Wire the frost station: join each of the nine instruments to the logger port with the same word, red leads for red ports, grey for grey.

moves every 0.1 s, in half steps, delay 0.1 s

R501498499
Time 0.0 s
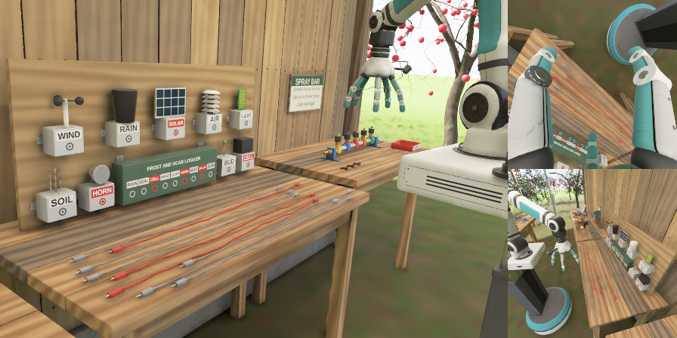C515 R592534607500600500427500432158t500410647i585472647m553573647r447573647l415472647e624436518

B502500501
B509502503
B517503506
B526505508
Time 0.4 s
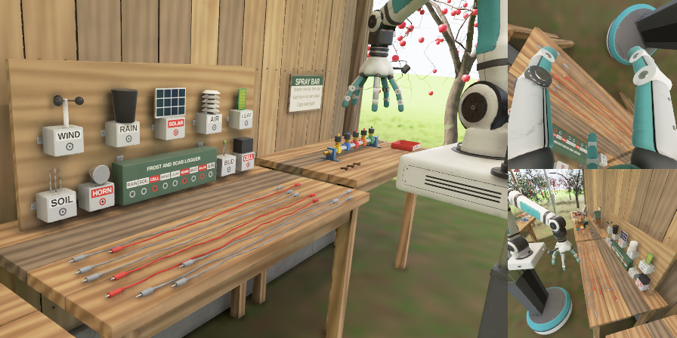C515 R590534608500600500427500431158t500410647i585472647m553573647r447573647l415472647e623436519

R497502503 B533506511
B539507513
B544508515
B548509516
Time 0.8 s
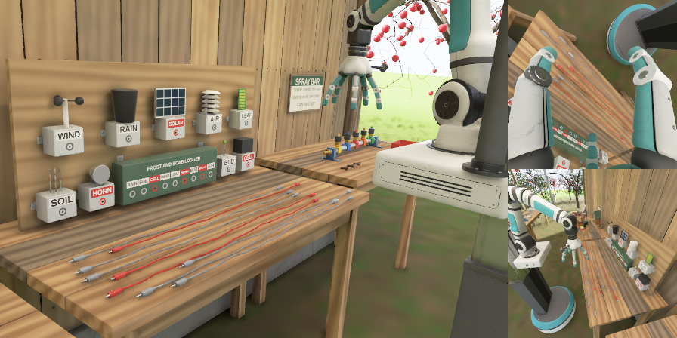C515 R573534616500600500430500429158t500410647i585472647m553573647r447573647l415472647e611436526

B550510517
B551510517
B550510517
B547509516
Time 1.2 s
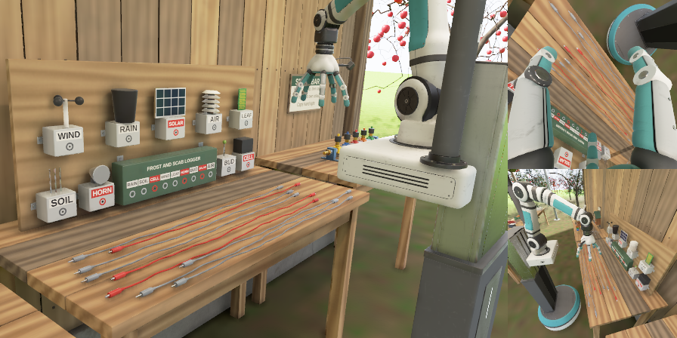C515 R548534625500600500433500425158t500410647i585472647m553573647r447573647l415472647e591436538

B544508515
B539507514
B533506512
B526505509
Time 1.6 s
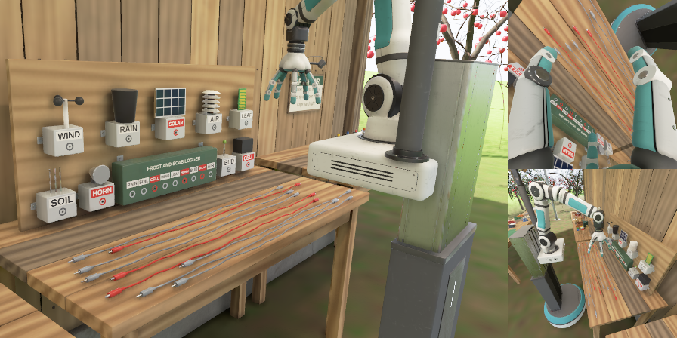C515 R527535632500600500437500422158t500410647i585472647m553573647r447573647l415472647e573436547

B518503506
B509502503
hold
hold
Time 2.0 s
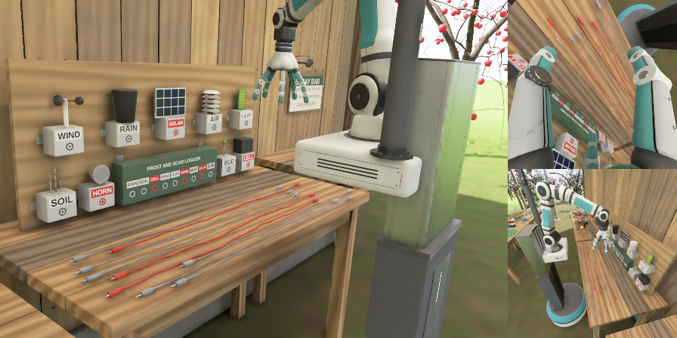C515 R519534634500600500438500421158t500410647i585472647m553573647r447573647l415472647e565436550

hold
hold
hold
hold
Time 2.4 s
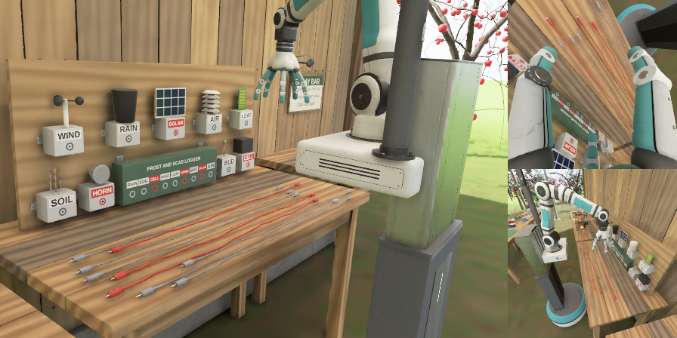C515 R520534634500600500438500421158t500410647i585472647m553573647r447573647l415472647e565436550

hold
hold
R478510482502490493500t500503500i497501500m498497500r502497500l503501500
R452522464506478485500t500507500i493502500m496494500r504494500l507502500
R443530459514468476500t500510500i491503500m494492500r506492500l509503500
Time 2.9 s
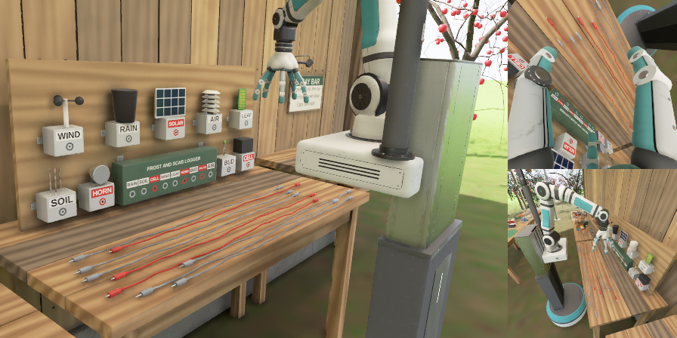C515 R518535633502600500440502420158t500411647i585472647m552572647r448572647l415472647e564436551

R445534462521464469500t500510500i490503500m494492500r506492500l510503500
R448538465527462467500t500509500i490503500m494492500r506492500l510503500
R450538471529460469500t500506500i490503500m494492500r506492500l510503500
R454542473528460471500t500505500i490504500m494491500r506491500l510504500
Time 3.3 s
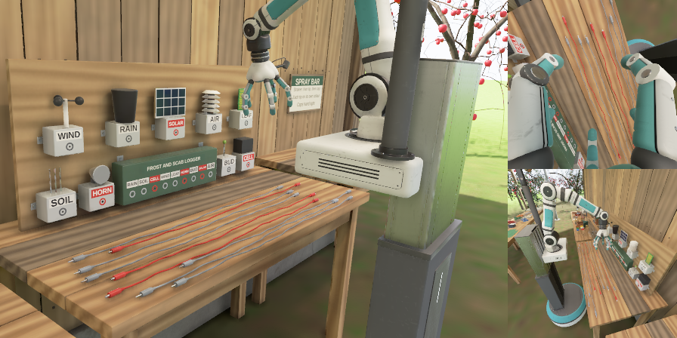C515 R505543625522596518466525409137t500423647i573476647m545562647r455562647l428476647e557437551

R456544475531458474500t500505500i490504500m494491500r506491500l510504500
R457546476531456477500t500507500i490504500m494491500r506491500l510504500
R457550479530456480500t500508500i489503500m493491500r507491500l511503500
R457554479529454481500t500508500i489503500m493491500r507491500l511503500
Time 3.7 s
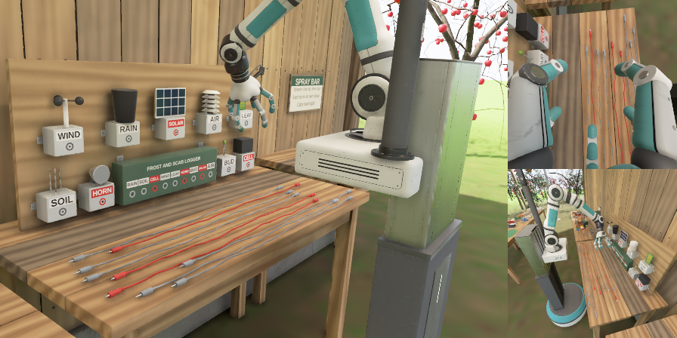C515 R495552621530583547503549413115t500431647i560481647m538551647r462551647l440481647e547439550

R455556480527452483500t500508500i489503500m493491500r507491500l511503500
R455560483525450487500t500509500i489504500m493491500r507491500l511504500
R453564484524448491500t500509500i489504500m493491500r507491500l511504500
R453570484519446495500t500509500i489504500m493490500r507490500l511504500
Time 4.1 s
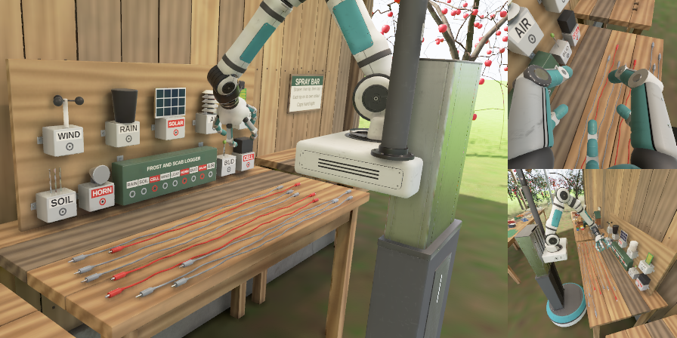C515 R484565617519567572539562432090t500441647i548484647m530541647r470541647l452484647e534445549

R450576487513444497500t500509500i489504500m493490500r507490500l511504500
R449580488506444501500t500510500i489504500m493490500r507490500l511504500
R447580489501448504500t500511500i488504500m493490500r507490500l512504500
R454574491498460504500t500511499i488503499m493490499r507490499l512503499
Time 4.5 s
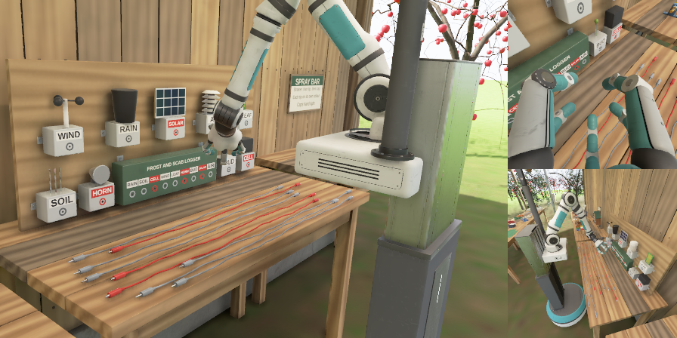C515 R471581614489558580563567460064t500453647i535489647m521529647r479529647l465489647e521453551

R461564493494472502500t500511499i494502499m496495499r504495499l506502499
R469548497496484501500t500511500i494502500m496495500r504495500l506502500
R479532499498492501500t500511500m498497500r502497500
R490516500t500506500i499500500m499499500r501499500l501500500
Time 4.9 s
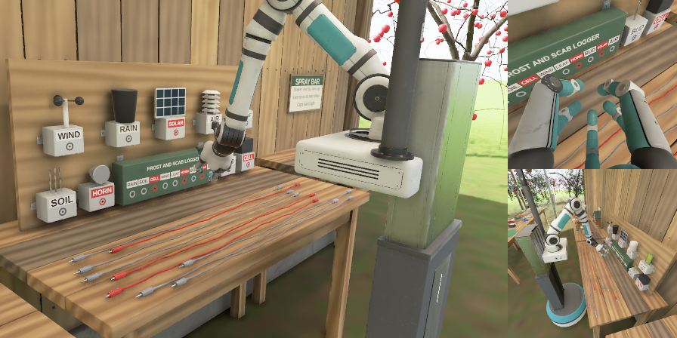C515 R461596612471560575570567474041t500467646i525492647m515521647r485521647l475492647e512462555

R497506503t500508497i487504494m492489494r508489494l513504494
Rt500501500i499500500m500499500r501499500l501500500
Rt500503501m501501501r499501501
Rt500508497i491503495m494492495r506492495l509503495
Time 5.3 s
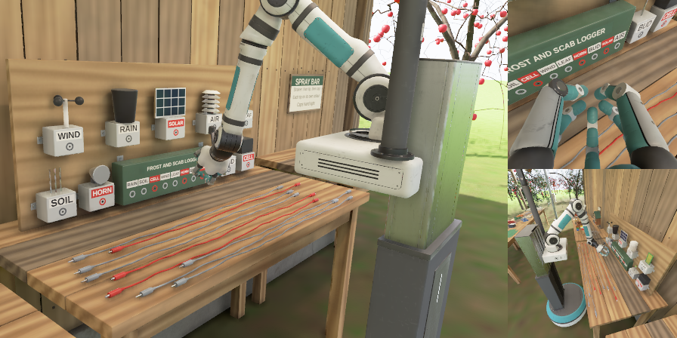C515 R459599612469560574570567475024t500476645i517495644m510514644r490514644l483495644e510465555

Rt500500501i502499501m501502501r498502501l498499501
Rt500501500i501500500m500501500r500501500l499500500
Rt500497502i507498503m505506503r495506503l493498503
hold
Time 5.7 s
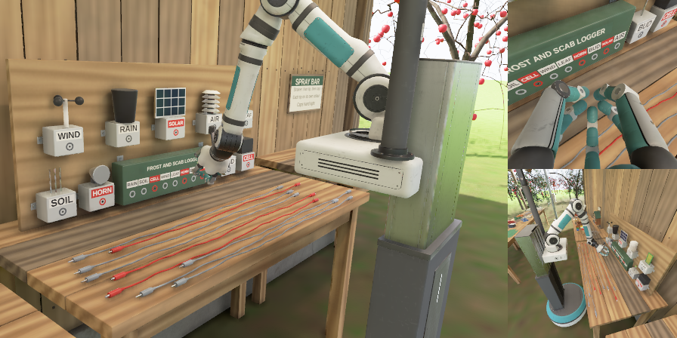C515 R459598612469560574570567475023t500478646i518494645m511515645r489515645l482494645e510464556

hold
hold
hold
R504496499
R506496501
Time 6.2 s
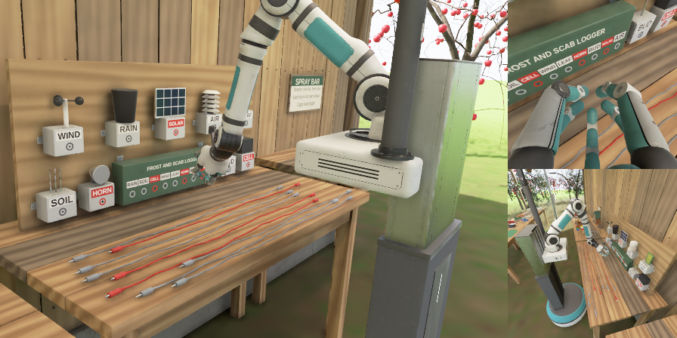C515 R459598612469560574570567475029t500477647i521493646m514518646r486518646l479493646e510464556

hold
hold
hold
R484498469495504509500
R467498439488512520500
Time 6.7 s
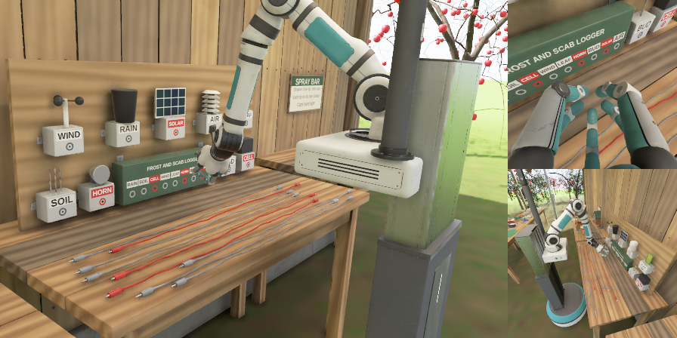C515 R460598612469560574570567475029t500477647i521493646m514518646r486518646l479493646e510464556

R463498430481530534500
R465500436477546545500
R468500446476552549500
R472498453474554550500
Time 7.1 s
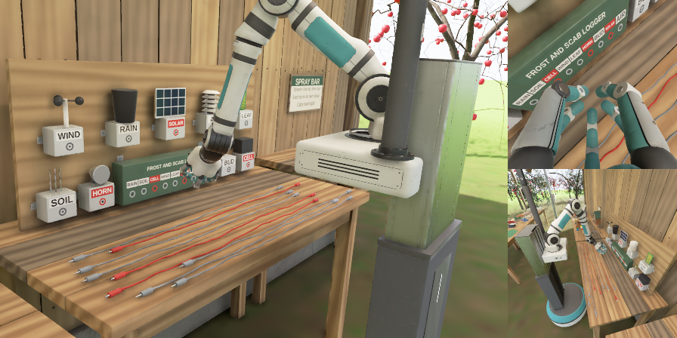C515 R452598598470562573545577454029t500477647i521493646m514518646r486518646l479493646e507465546

R476498455474554550500
R476500455474554547500
R477500457476556546500
R476500458476556546500
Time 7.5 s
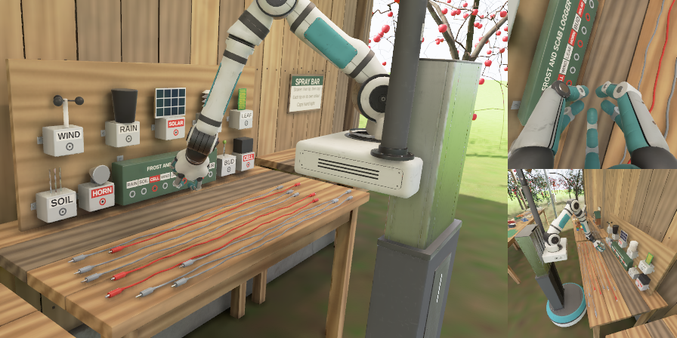C515 R445599588476565572491572431029t500477647i521493646m514518646r486518646l479493646e505466540

R476500458476556546500
R476498458475556544500
R477498459476558543500
R477500459475558542500
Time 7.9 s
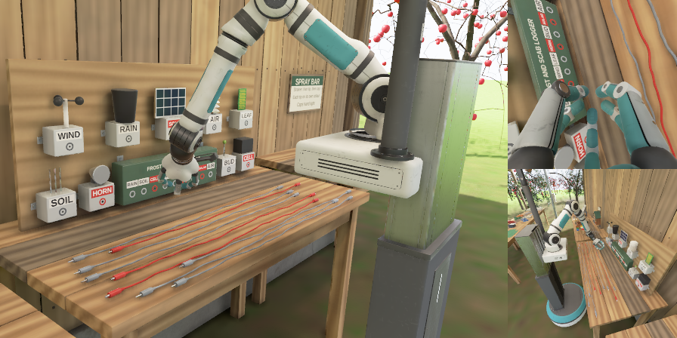C515 R440599578483571568440548436029t500477647i521493646m514518646r486518646l479493646e504468535

R478500461476558540500
R478500461476560540500
R480500460475560539500
R478500461475560536500
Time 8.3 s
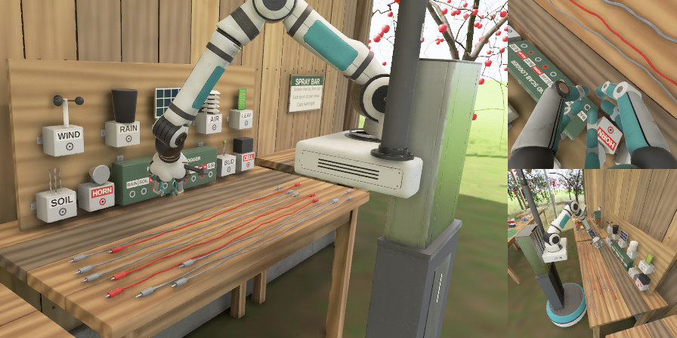C515 R434600569489578561407514466029t500477647i521493646m514518646r486518646l479493646e503469533

R478500461477562535500
R479500463476562533500
R479500463474562532500
R478500464476564530500
